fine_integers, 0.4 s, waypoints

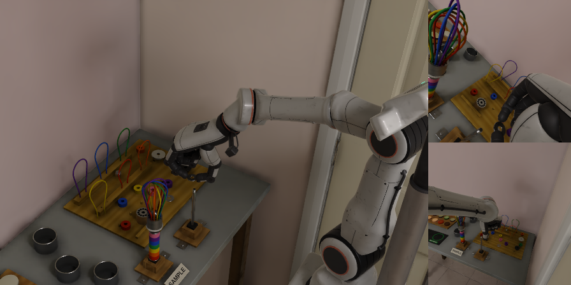R 520 -54 168, 0 -1 -100, 97 24 0, 8, tips 24 45 155, 25 87 157, 9 62 99, -14 57 89, -30 56 80. Base. Camera -148 1135 1395, 36 -69 -63, -86 -50 6
51955,-5365,16813,19307,24658,-159,816,2436,4492,15476,2501,8654,15663,904,6222,9948,-1417,5745,8893,-3040,5608,8043,0,0,0

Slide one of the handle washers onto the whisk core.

50826,-4150,17175,15914,27020,-4,621,2440,4648,15425,2497,8571,15626,900,6224,9940,-1467,5801,9005,-2955,5595,8089,64,2,0
